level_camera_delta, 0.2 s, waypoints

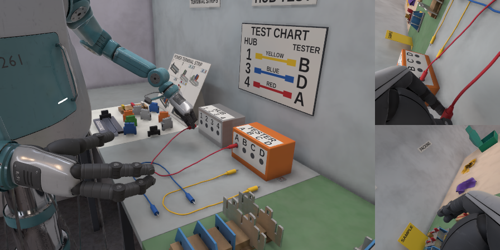R -94 189 353, 77 10 62, 62 10 -78, 96, tips 15 -12 123, 21 106 124, 4 106 125. L 7 417 1005, 35 90 27, -61 -1 80, 2, tips 15 -34 124, 16 -57 126, 6 -44 64. Base. Camera 512, -1 38 92, 100 2 0

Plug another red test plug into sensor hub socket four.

R500500500 L540507477499515500498t500491497i501509497m500499499 B500500500
